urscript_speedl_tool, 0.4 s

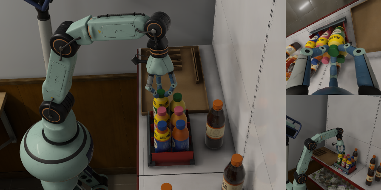R 9 1002 1018, 1 97 -23, 78 13 61, 25, tips 0 -21 146, 19 11 146, -16 10 145. Base. Camera 1199, -4 70 71, 100 6 0

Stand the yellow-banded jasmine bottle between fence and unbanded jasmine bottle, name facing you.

speedl(in_tool([0.008, 0.003, 0.042, 0.00, 0.00, 0.00]), a=5)
rq_move(236)
set_thumb([0.000, 0.000, 0.000])
set_index([-0.002, 0.000, -0.004])
set_middle([0.000, 0.000, 0.000])
set_base([0.000, 0.000, 0.000])
